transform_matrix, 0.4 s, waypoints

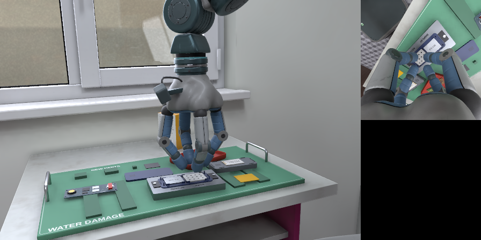R 407 206 63, 0 0 -100, 99 17 0, 23, tips 0 -21 157, 21 0 158, 0 21 158, -21 0 157. Camera -116 274 246, 98 -9 -20, -10 -99 -3
matrix: -0.171 0.985 -0.005 0.407 0.985 0.171 0.002 0.206 0.003 -0.004 -1.000 0.063; gripper: 0.023; thumb: 0.000 -0.021 0.157; index: 0.021 0.000 0.158; middle: 0.000 0.021 0.158; ring: -0.021 0.000 0.157

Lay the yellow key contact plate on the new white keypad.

matrix: -0.170 0.985 -0.005 0.407 0.985 0.170 0.001 0.206 0.002 -0.005 -1.000 0.063; gripper: 0.035; thumb: 0.000 -0.033 0.161; index: 0.037 0.000 0.162; middle: 0.000 0.034 0.161; ring: -0.037 0.000 0.162
